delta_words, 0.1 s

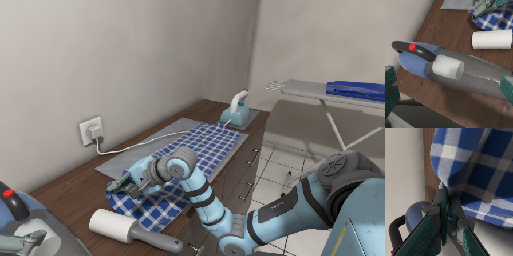R -202 417 478, -80 54 25, 50 84 -21, 3. L -284 271 230, -17 67 72, 92 36 -12, 120. Camera 512, 1 43 90, 100 -2 0

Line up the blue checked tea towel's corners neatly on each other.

R left 2 down 4 tipnear 1 tipright 1 close 3 L right 0 tipaway 0
